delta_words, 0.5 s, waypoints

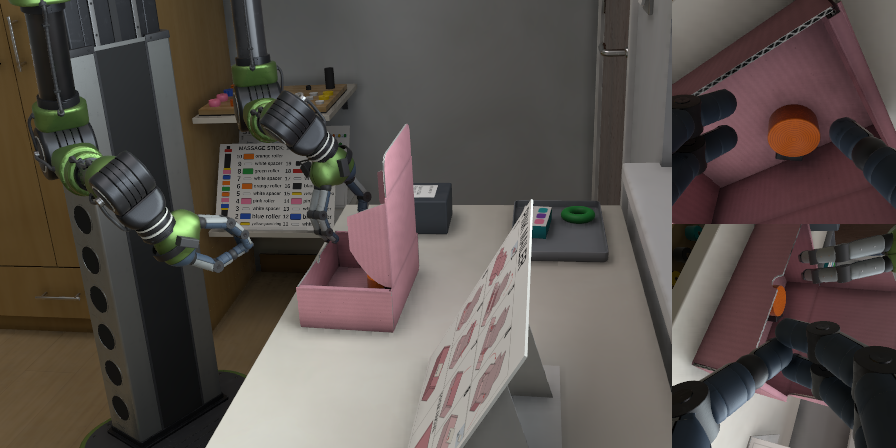R -201 525 1281, 76 40 52, 29 -92 29, 0, tips 0 -4 144, 12 4 147, -12 5 146. L -26 566 1427, 13 98 -13, 79 -2 61, 54, tips 0 36 145, 12 -35 147, -12 -35 147. Base. Camera 1390, -3 36 93, 100 8 0

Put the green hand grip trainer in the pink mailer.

R right 1 tipaway 0t500502500i500497498m500499499 L right 41 up 9 away 84 tipnear 1 ccw 5 tipright 1 close 13t500494500i500507500m500506500 B500500500
